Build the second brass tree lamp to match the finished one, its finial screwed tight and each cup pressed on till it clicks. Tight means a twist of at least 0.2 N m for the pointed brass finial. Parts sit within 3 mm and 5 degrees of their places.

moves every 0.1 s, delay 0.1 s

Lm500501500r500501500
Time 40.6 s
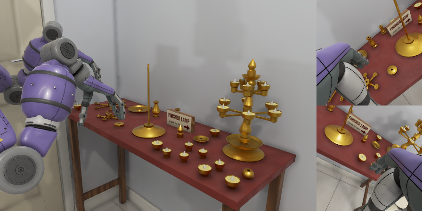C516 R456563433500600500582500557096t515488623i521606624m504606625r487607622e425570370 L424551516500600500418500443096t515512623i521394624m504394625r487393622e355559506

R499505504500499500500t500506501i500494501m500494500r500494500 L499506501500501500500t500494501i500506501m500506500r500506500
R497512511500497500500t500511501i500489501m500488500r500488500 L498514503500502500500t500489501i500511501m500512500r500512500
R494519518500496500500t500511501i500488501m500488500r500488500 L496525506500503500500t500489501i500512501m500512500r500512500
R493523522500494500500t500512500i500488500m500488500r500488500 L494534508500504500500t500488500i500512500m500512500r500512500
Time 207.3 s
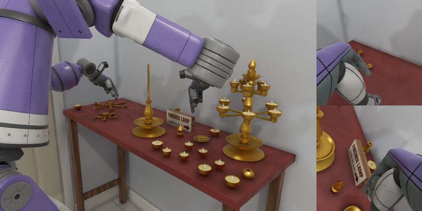C516 R534575493500600500494500600000t521544580i518548625m506544574r490540566e529517396 L446580567552585505508501400028t515483625i515424625m506456575r490460566e368553489

L481507524500481503500e513501501
L481507523500481502500e514499503
L481507524500481502500e516498504
L482507524499481503500e518497507
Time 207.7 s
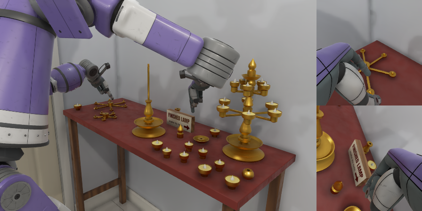C516 R534575493500600500494500600000t521544580i518548625m506544574r490540566e529517396 L437583578546587519536501407028t515483625i515424625m506456575r490460566e374554489

L481508524499481503500
L483506523499482502500
L485505520499484502500e512491514
L489504514499488502500e505491514
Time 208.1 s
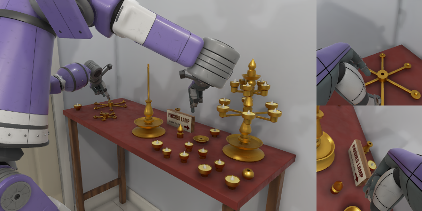C516 R534575493500600500494500600000t521544580i518548625m506544574r490540566e529517396 L429586589537588528560500420028t515483625i515424625m506456575r490460566e381552493

L491503510500492501500e501494510
Le501497505
hold
hold
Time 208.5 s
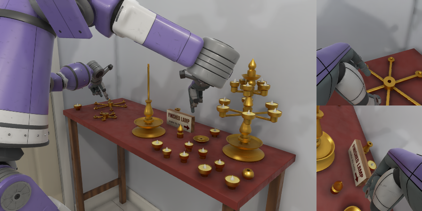C516 R534575493500600500494500600000t521544580i518548625m506544574r490540566e529517396 L426587592533589531567501426028t515483625i515424625m506456575r490460566e383549497

L500500500
L501501501t500498500
L504505508t500499500i500501500
L507510515
L511514520
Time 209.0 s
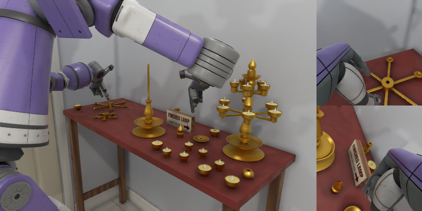C516 R534575493500600500494500600000t521544580i518548625m506544574r490540566e529517396 L427590596533589531567501426026t515482625i515424625m506456575r490460566e385547500

L512516523
L510517520
L508518514
L504516507
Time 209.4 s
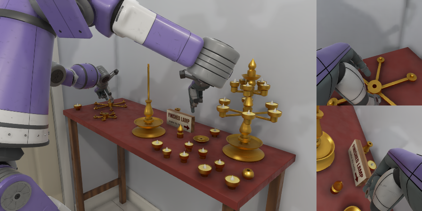C516 R534575493500600500494500600000t521544580i518548625m506544574r490540566e529517396 L432596604533589531567501426026t515482625i515424625m506456575r490460566e392541506

L501512502
hold
hold
hold
